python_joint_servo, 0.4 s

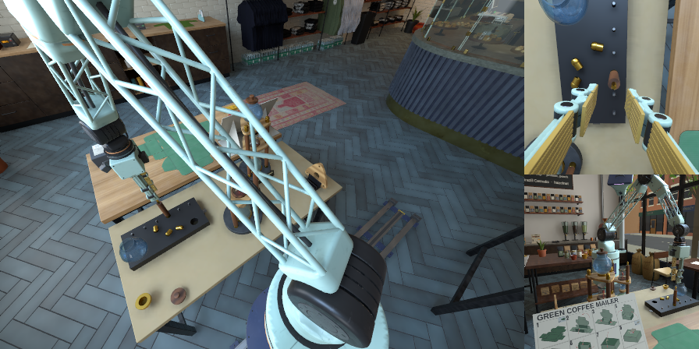R joints -19 44 106 -1 31 -62, 742 242 969, -2 -1 -100, 99 -15 -2, 45. Torso joints 234. Base. Camera 43 163 1661, 53 -40 -75, -60 -80 0
arm.servo_j([-0.331, 0.776, 1.848, -0.015, 0.538, -1.080])
arm.gripper.move(0.045)
torso.move(0.234)
base.move(0.000, 0.000, 0.000)

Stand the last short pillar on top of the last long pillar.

arm.servo_j([-0.332, 0.796, 1.860, -0.002, 0.482, -1.095])
